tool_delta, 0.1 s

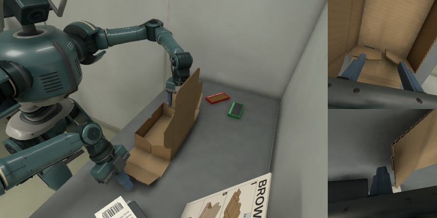R -95 567 353, 49 85 -20, 45 -6 89, 0. L 78 515 702, 1 100 0, -92 1 40, 70. Base. Camera 596, 2 60 80, 100 -3 0

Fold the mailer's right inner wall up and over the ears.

R494522492487500508500 L501501509499500500501 B500500500
